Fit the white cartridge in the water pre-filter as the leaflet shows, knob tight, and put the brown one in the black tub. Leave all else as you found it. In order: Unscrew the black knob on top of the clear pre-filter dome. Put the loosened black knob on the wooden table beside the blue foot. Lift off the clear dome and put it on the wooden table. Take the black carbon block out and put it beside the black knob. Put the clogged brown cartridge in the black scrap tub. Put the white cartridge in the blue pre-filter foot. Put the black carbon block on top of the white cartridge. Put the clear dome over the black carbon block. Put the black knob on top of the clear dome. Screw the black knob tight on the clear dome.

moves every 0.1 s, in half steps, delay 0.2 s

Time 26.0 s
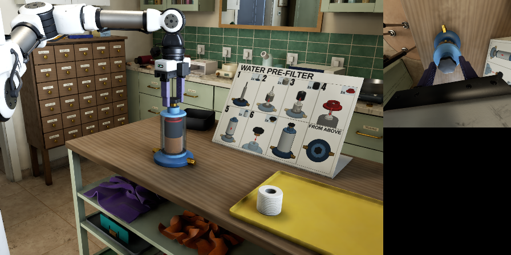C519 R488564491500600500557500582056e397507490

R500502500498608499500e502532510
R500500500500608500500
R500500500500608500500
R500500500500608500500
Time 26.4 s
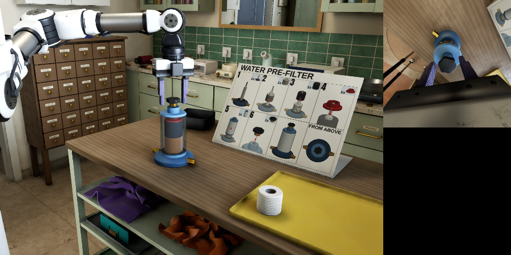C519 R488563491500600500597500524056e398513492

R500500500500608500500e502528507
R500500500500608500500
R500500500500608500500
R500500500500608500500
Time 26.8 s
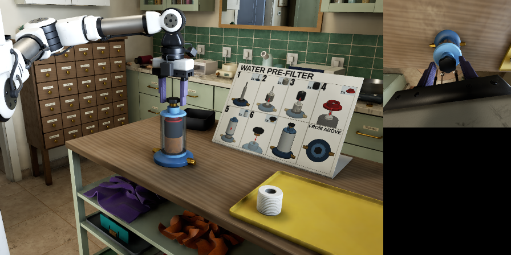C519 R488563491500600500585500447056e398518493

R500500500500608500500e498492499
R500500500500608500500
R500498500500608500500
R500500500498608499500e502510501
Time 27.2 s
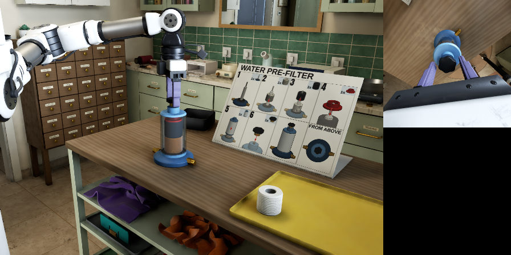C519 R488564491500600500521500402056e399520494

R500500500500608500500e497488497
R500500500500608500500
R500498500500610500500
R500502500500610500500e498496499
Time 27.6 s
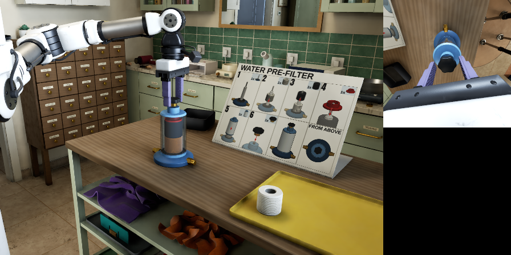C519 R488563491500600500444500417056e399520494

R500500500500608500500e498482496
R500498500500608500500
R500500500500608500500
R500502500500608500500e500500500
